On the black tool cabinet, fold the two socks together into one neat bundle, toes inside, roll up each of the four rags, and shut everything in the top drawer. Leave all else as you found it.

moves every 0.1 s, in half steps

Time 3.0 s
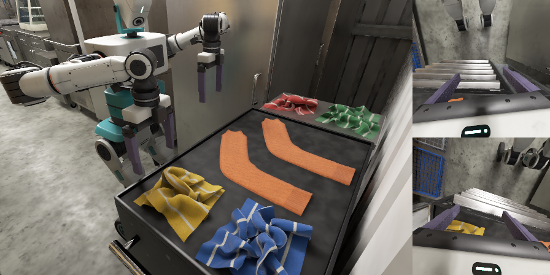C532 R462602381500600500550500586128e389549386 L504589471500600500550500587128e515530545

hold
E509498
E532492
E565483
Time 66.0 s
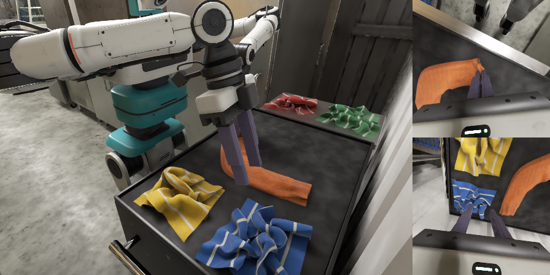C532 R520575334528594481555501584052e427523340 L524605419499600494510506599004e558521489

L499476493507500499500
L498474488512500498500
L500474487516500497500
L499476486516500497500
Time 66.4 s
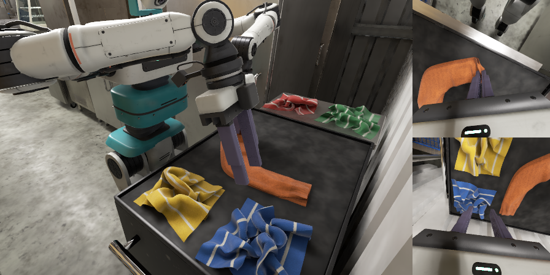C532 R520575334528594480555501584052e427523340 L524600417500600501510499599004e555518482

L496478483514500499500
L496480480514500499500
L498484478516500497500
L498488476516500497500
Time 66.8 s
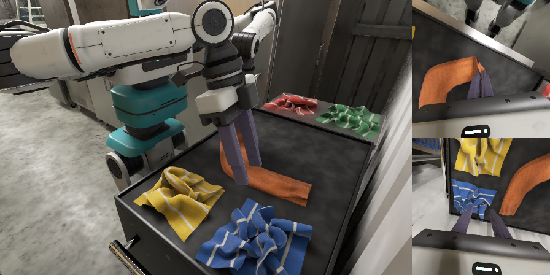C532 R520575334528594480555501584052e427523340 L524595413501599515510485598004e550517472

L498490476513500497500
L498492478512500498500
L497496484509500498500
L498500491
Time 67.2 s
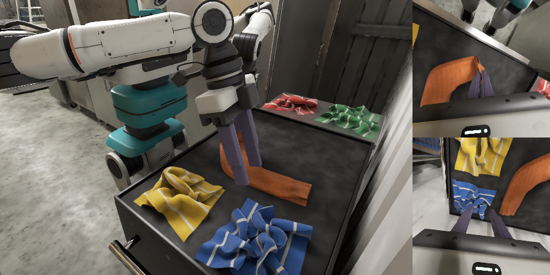C532 R520575334528594480555501584052e427523340 L523593408502597524510476597004e544518463

L500500497
L500500500500500500500
L500500500
hold
hold
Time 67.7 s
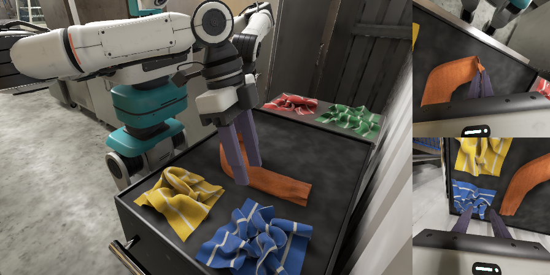C532 R520575334528594481555501584052e427523340 L523593408502597524510476597004e544518463

hold
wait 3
L501500494503500500500
L500502487
L496506480504500499500
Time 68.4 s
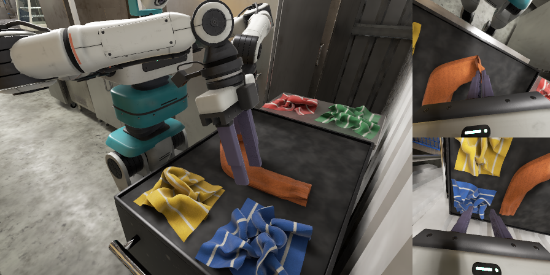C532 R520575334528594481555501584052e427523340 L523593406502597526510474596004e543518461

L497508477506500498500
L497510477506500498500
L498512478504500499500
L498514478
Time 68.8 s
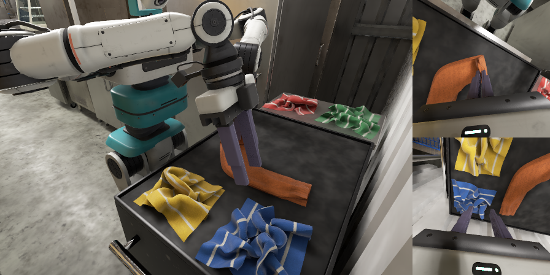C532 R520575334528594481555501584052e427523340 L522596401503595530510470595004e538521454

L498514478502500499500
L498518481502500499500
L496520483
L497520484
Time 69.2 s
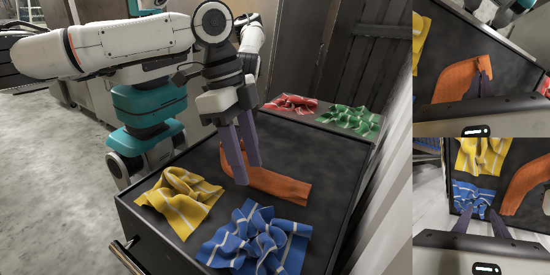C532 R520575334528594481555501584052e427523340 L522600396503595530510469595004e534525450

L499520486500500500500
L500518487
L501514492
L500508497
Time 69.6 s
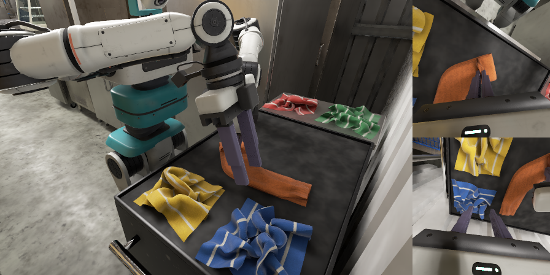C532 R520575334528594481555501584052e427523340 L522603394503595531510469595004e532528447

hold
hold
hold
L500500497500500500510
L499500496500500500511
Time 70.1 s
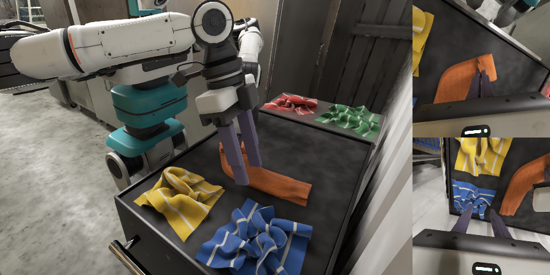C532 R520575334528594481555501584052e427523340 L522603394503595530510469595004e532528447

L498500494498500501500
L498498491497500500521
L500498490497500500500
L498496491496500501515
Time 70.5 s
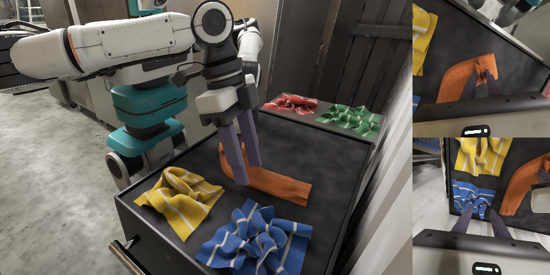C532 R520575334528594481555501584052e427523340 L521603392503596529510471595034e531528446

L499494493494500502500
L501490494493500501507
L501484494490500500500
L499476493487500500506
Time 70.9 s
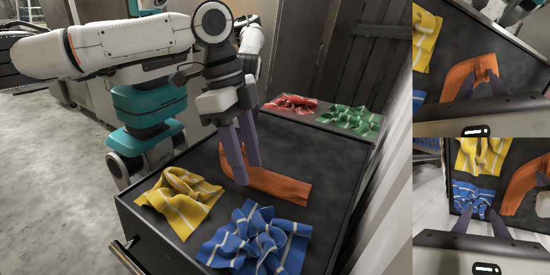C532 R520575334529594481555501584052e427523340 L522600391502598522510478597047e533526449

L500472497486500501500e521470526
L501474502484500503504
L502474509484500503500
L501474517484500503503
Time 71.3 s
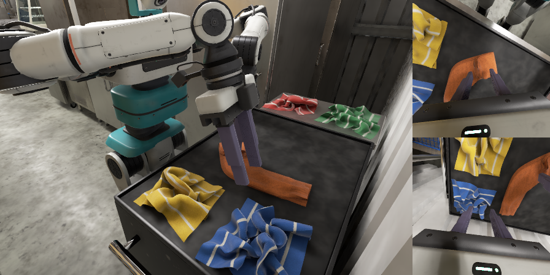C532 R520575334529594481555501584052e427524340 L522594392501599510510490599054e539520456

L502474524483500504500
L504474530483500504500
L504478530487500503500
L502484524491500502500
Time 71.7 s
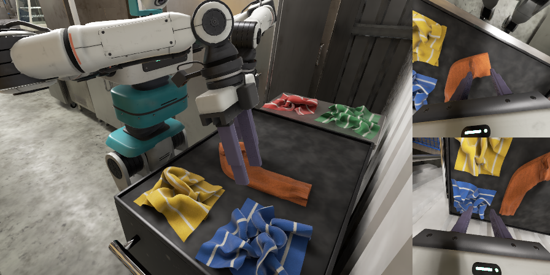C532 R520575334529594481555501584052e427524340 L522589398500600498510502599054e547515469

L500492513496500501500
L501498504500500500503
hold
hold
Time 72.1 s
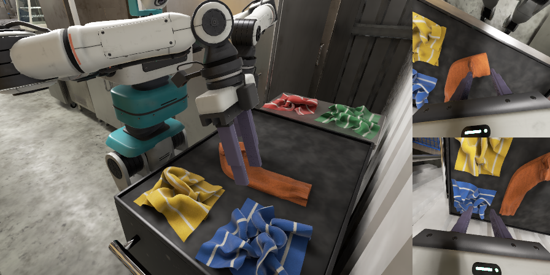C532 R520575334528594481555501584052e427524340 L522588399500600497510503599057e549515472

hold
hold
hold
R500500503501508502500 L502498506500496500500
R498500504504516502500 L506496513498494501500
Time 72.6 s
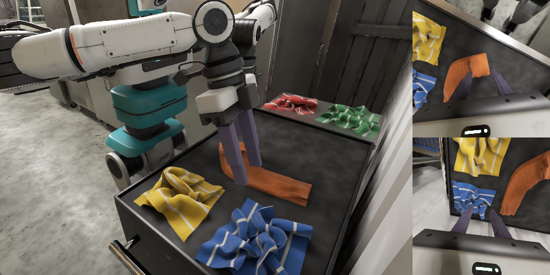C532 R520575334527594480558500581052e427523340 L523588400500600497509503600057e549514472

R498500507505522503500 L511492520498492501500
R499500508505526503500 L512488524500490503500
R499500511507530505500 L513488526500488503500
R500502513507530505503 L513490526500488503500
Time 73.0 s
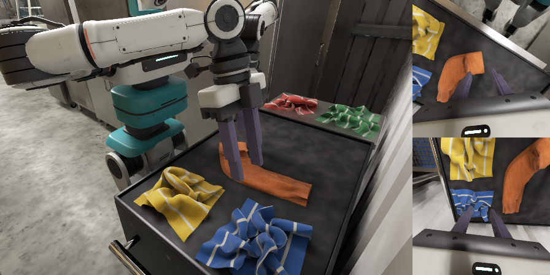C532 R519575336520596480574499568052e431522341 L525586405498600496500504600057e551513478

R497502513507530505500 L512490524500488503500
R497502513507530505500 L513488523500488503500
R498502514507530505500 L513490523500490500500
R500502516507530505500 L513490523500488500500e506490526
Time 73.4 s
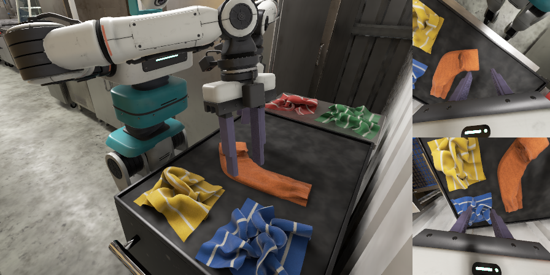C532 R519575339512597481587499549055e436521343 L528583410497600495492505600057e553513484

R498502517507530502500 L513490523500488503500e504490525
R498502517508530504500 L512492521500488503500
R499502518507530505500 L513492520500490503500
R499504518507530505500 L516492520500490503500
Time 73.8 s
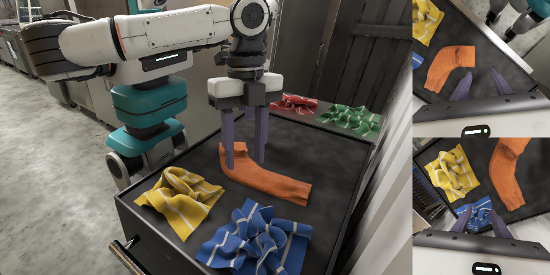C532 R519576343505599484596500527055e441520345 L531581415496600494483505598057e555511490

R499504518506530501500 L515492519501488502500
R498504520504530499503 L514492517501486502500
R498504522503530497500 L514492517501486502500
R499504524505530496500 L515492519501488502500
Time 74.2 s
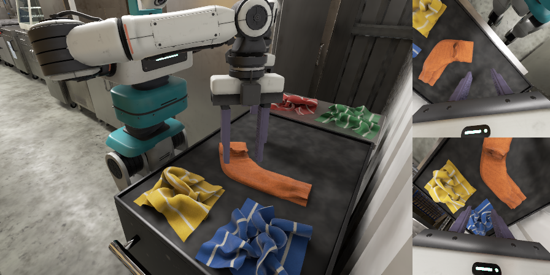C532 R518577348502599487600498504058e443520346 L534580419495600494473504596057e556511495

R502504524505530496500 L515492519501488502500
R500504523503530497500 L514492517501488502500
R499506527502530496500 L515492516501488502500
R500506528503530495500 L515492516501486502500
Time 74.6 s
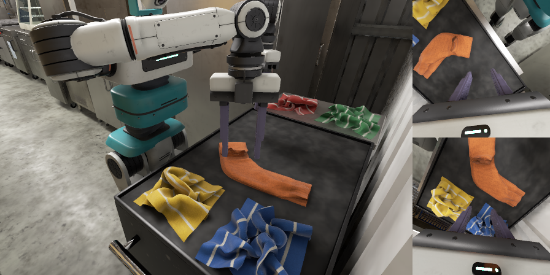C532 R518578354502599488598495480058e444520346 L538578423494600494464503593057e556511500

R500506528505532496500e503494503 L515492516501486502500
R499506531505532496500 L515494516501488502500
R502506532505530496500 L515494516501488502500
R501508533505530496500 L514494514501486502500
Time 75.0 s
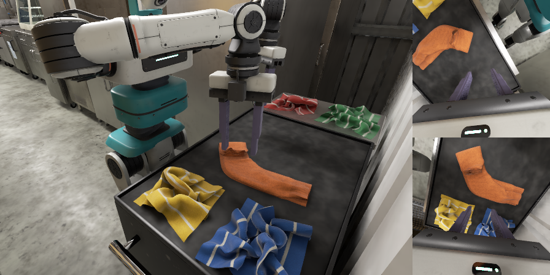C532 R518579360503600491590494457058e444520347 L541576426494600494455502589057e557511504

R501508533503530497500 L513494513501486502500
R501508533503530497500 L513494513503488500500
R502508534503530495500 L514494514503488500500e497492513
R502510534503530495500 L513496513501488502500e498494517
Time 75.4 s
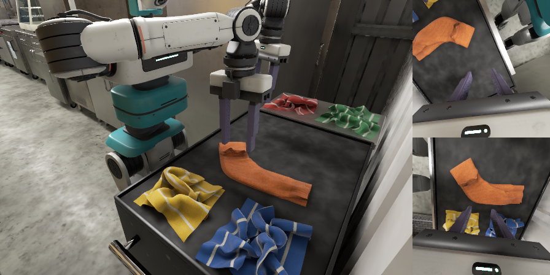C532 R518581368504600493577492437058e445520347 L544575429493600495446501584057e557510507

R500510536503532497500 L512496511501488502500
R502510537503532497500 L512496511501486502500
R503510539502530496500 L513498513500488500500
R502510544499530498500 L511498514500488500500
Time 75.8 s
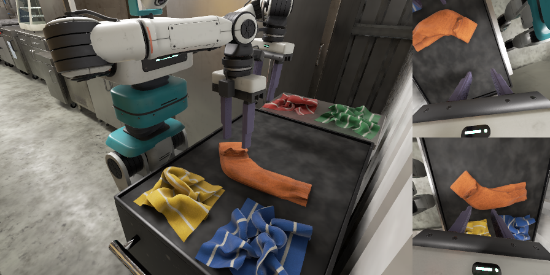C532 R519583376504600493560492420058e447520348 L546574432493600495438500579057e557510510

R503508552497530500500 L512498511500488500500
R504508556499530498500 L513498513500490500500
R504512556499532498500 L513498513500490500500
R504514556499532498500 L512498511500490500500
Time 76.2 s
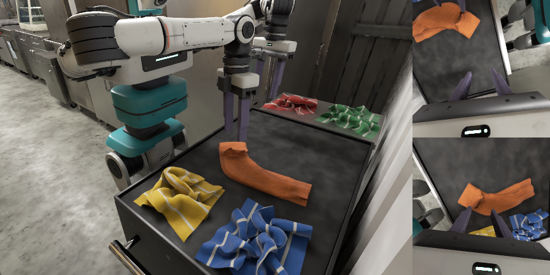C532 R519586389503599490539490408058e454518353 L549574435493600494432500573057e557511513

R505514555499532498500 L510498510500488500500
R506516552499530498500 L510498510500488500500
R504520546499530498500 L509498508500490500500
R503522539497532500500 L508498507500490500500
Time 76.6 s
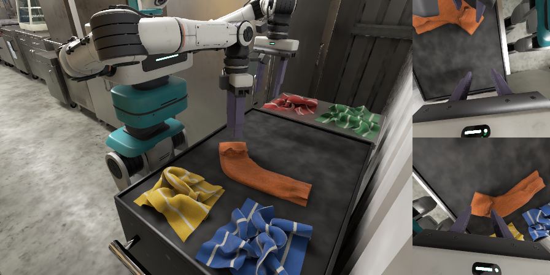C532 R520590399501599488516488402058e461518359 L551573437494600493426500567057e556511516

R503526526497532500500e522500521 L505498503502488499500
R503530516499528498500e517504515 L504500502502490499500
R501538507502516499500e509510505 L501500502500494500500
R498544501e507518499 L500500500
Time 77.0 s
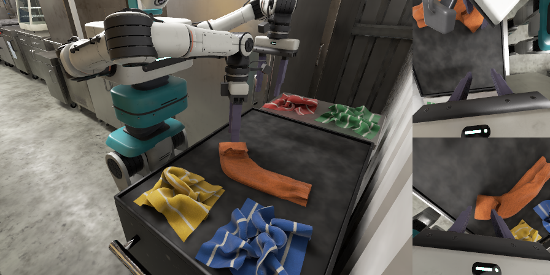C532 R521597402500599487499487401058e465519362 L552573437494600493422500562057e556511517

R500528500500500500500e503516497
R500510500
hold
hold
hold
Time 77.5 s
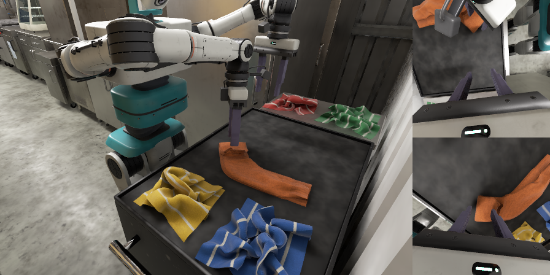C532 R521600403500599487499487401058e465521362 L552573437494600493422500562057e556511517

hold
hold
R500498500
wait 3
R500508500
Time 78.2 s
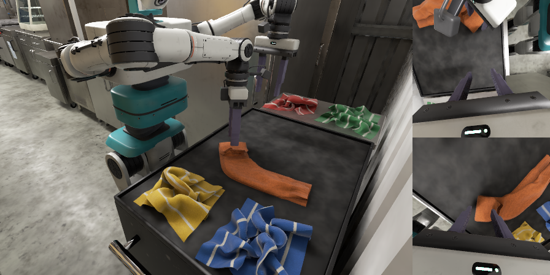C532 R521599403500599487499487401058e465521362 L552573437494600493422500562057e556511517

R500516500502500499500
R500522500
R499522498503500500500
R500520500
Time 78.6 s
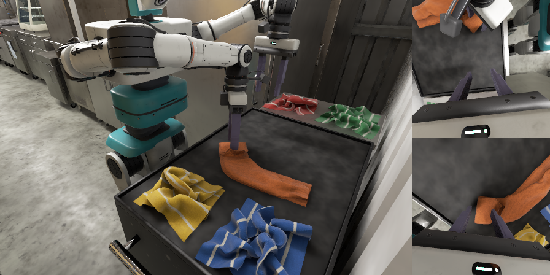C532 R520604402500599488499488401058e465523361 L552573437494600493422500562057e556511517

R500514500
R500510500
R500508500
hold
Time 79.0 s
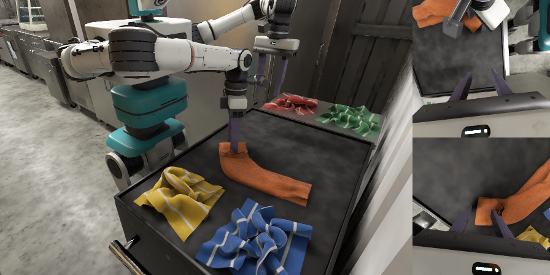C532 R521606402500599488499488401058e465524361 L552573437494600493422500562057e556511517

R500504500
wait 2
R500504497500500500494
R501504494498500501488
R501504492497500500500
R500504490496500501483
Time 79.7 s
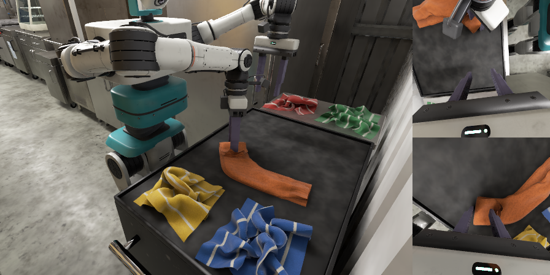C532 R521606401500599487499487401046e466524362 L552573437494600493422500562057e556511517

R499504493496500501500
R499504493497500500494
R498504491497500500500
R499506493497500500494
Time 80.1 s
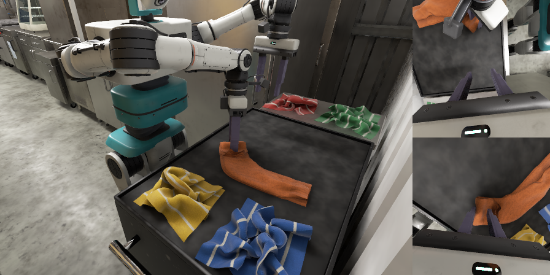C532 R521606400500599484499484401034e466524362 L552573437494600493422500562057e556511517

R499504493496500501500
R499504493496500501493
R500506490
R498506491498500501493
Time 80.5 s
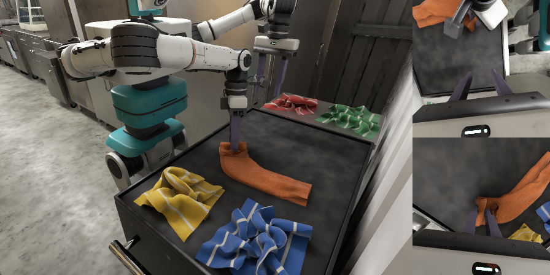C532 R521606399500598481499481402022e466523362 L552573437494600493422500562057e556511517

R498506488498500501500
R498506491498500501493
R500504490
R498506491501500502495
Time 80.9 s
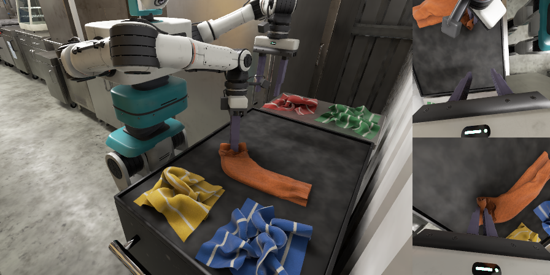C532 R521605397500598480499480402010e466523362 L552573437494600493422500562057e556511517

R498504491501500502495
hold
R497504497500500500500
R499504498
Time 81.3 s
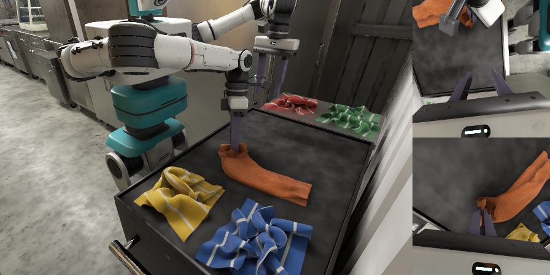C532 R521605396500598480499480402007e465523362 L552573437494600493422500562057e556511517

hold
R499504498
hold
R500498497503498500500
R500490497506496501500
R502482496506492501500
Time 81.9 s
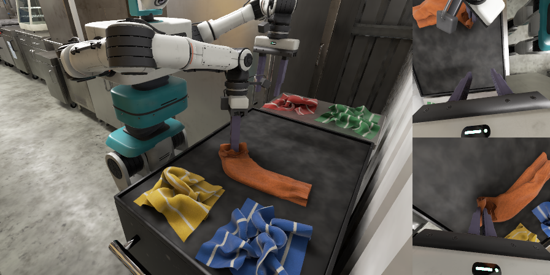C532 R521604396500598482501482402007e464523361 L552573437494600493422500562057e556511517

R505474493508488501500
R507472489511484501500
R507472487511482501500
R509474485508480501500
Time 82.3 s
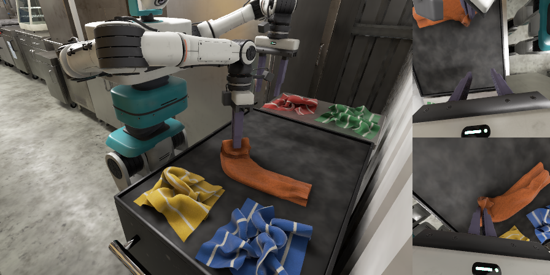C532 R522598394501599489512489401007e461522358 L552573437494600493422500562057e556511517

R509478485508478501500
R511480481510476502500
R511484478511476504500
R511486478508474504500
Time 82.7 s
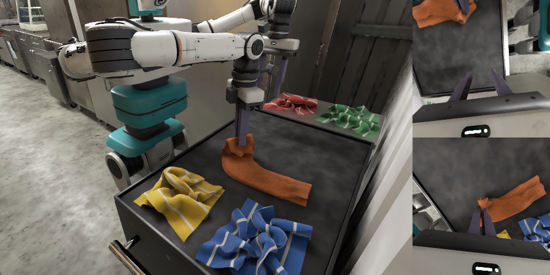C532 R524594390500600497530497405007e458523355 L552573437494600493422500562057e556511517

R512488477508474504500
R511490478507478502500
R511494481506484501500
R507498489503490500500
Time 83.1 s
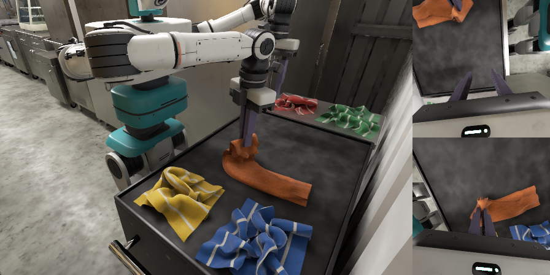C532 R527591385499600502545502411007e458524355 L552573437494600493422500562057e556511517

hold
hold
hold
hold
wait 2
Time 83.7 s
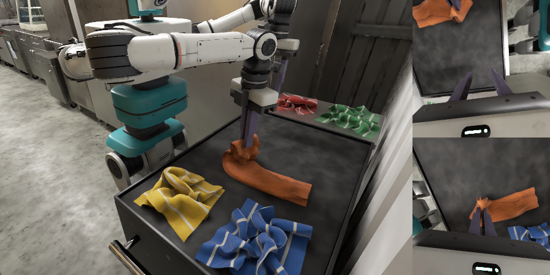C532 R527592385499600502547502412007e458524355 L552573437494600493422500562057e556511517

R502500493501494502500
R507500487503488503500
R512502480505484503500
R514504476505480503500
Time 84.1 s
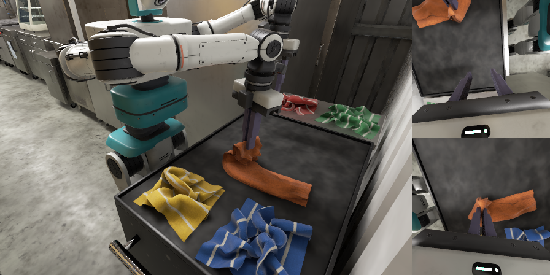C532 R529592382497600504553505415007e460526355 L552573437494600493422500562057e556511517

R513504474505478503500
R513504474505478503500
R513506474505478503500
R514508476503478503500
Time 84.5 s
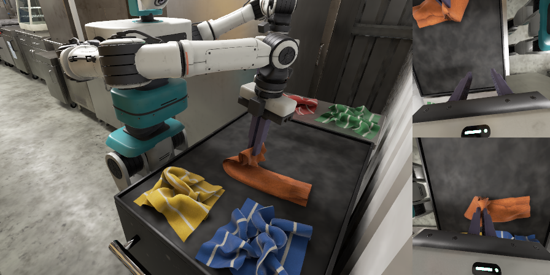C532 R531593376493599508566511426007e463528357 L552573437494600493422500562057e556511517

R514512476503478503500
R513516474504480505500
R512518477503480503500
R511518481503482503500
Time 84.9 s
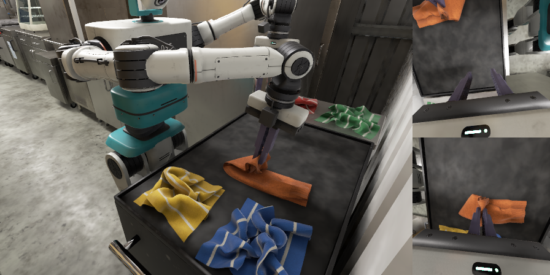C532 R535596371488599509577515438007e467531362 L552573437494600493422500562057e556511517

R509520482501484504500
R509522485500486503500
R507520489500490500500
R504518492500492500500
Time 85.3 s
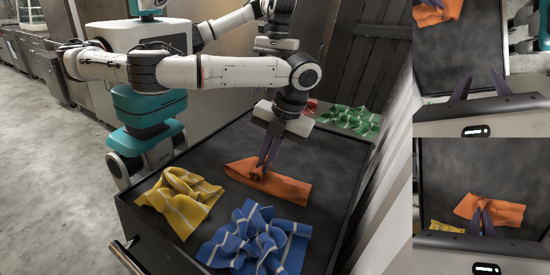C532 R536600368485599509582517445007e471534365 L552573437494600493422500562057e556511517

R503510495
hold
R500500500
hold
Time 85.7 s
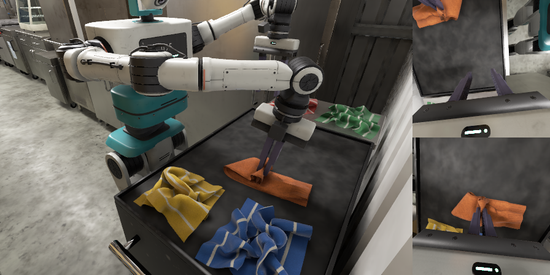C532 R537602367485599508583517448007e472535366 L552573437494600493422500562057e556511517

hold
R503500497
R505500496499500498509
R509500495
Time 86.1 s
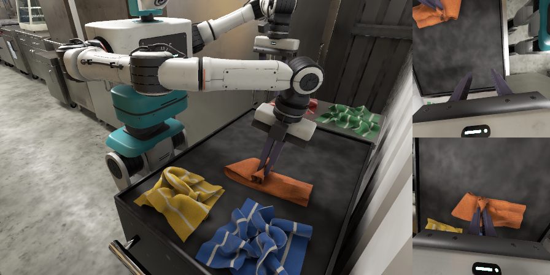C532 R537602367485599508583517447007e472535366 L552573437494600493422500562057e556511517

R511498494499500498519
R512498493499500496500
R514496492499500496509
R512494490496500495500
